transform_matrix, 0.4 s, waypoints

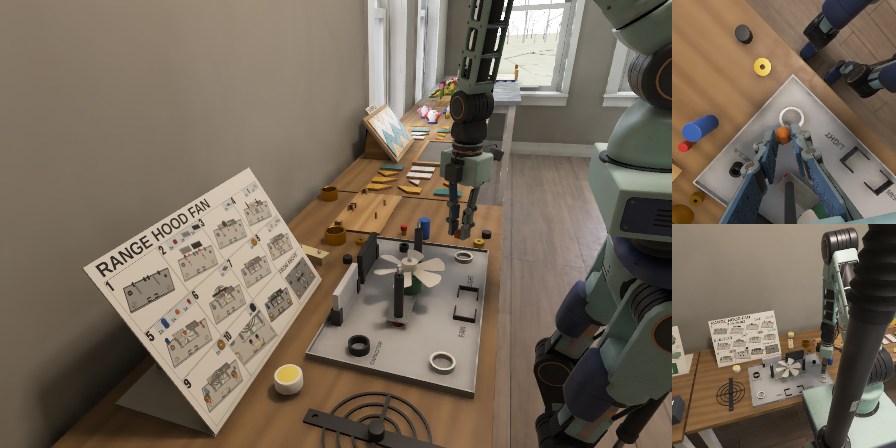R 342 -51 89, 1 -1 -100, -86 51 -1, 21. Base. Camera 269 857 535, 35 -83 -44, -93 -37 -5
matrix: -0.509 -0.861 0.009 0.342 -0.861 0.509 -0.006 -0.051 0.000 -0.011 -1.000 0.089; gripper: 0.021
base: 0.000 0.000 0.000

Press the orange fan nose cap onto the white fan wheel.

matrix: -0.509 -0.861 0.002 0.378 -0.861 0.509 -0.001 0.081 0.000 -0.002 -1.000 0.134; gripper: 0.010
